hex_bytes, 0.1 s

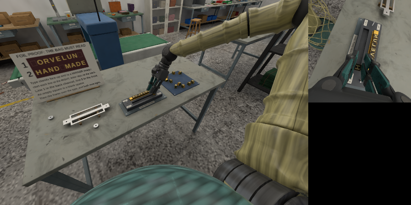R -13 459 561, -42 87 -26, -54 -1 84, 19. Base. Camera 541, 0 72 70, 100 0 0

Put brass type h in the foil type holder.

7ED80181A800800800FF9800800800
